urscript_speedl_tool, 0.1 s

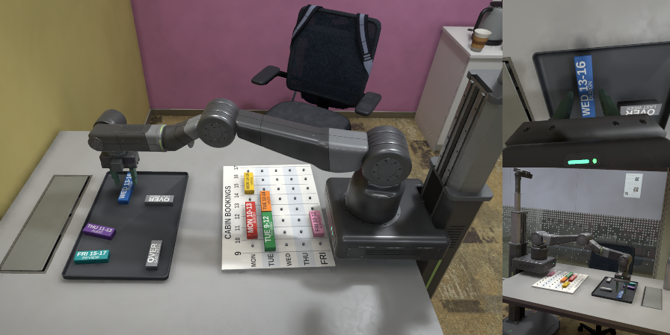R -412 885 982, 1 100 0, 100 -1 0, 48. Base. Camera 932, 1 64 77, 100 -1 0

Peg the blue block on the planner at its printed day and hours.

speedl(in_tool([0.002, 0.003, 0.071, 0.00, 0.00, 0.00]), a=5)
rq_move(143)
set_base([0.000, 0.000, 0.00])
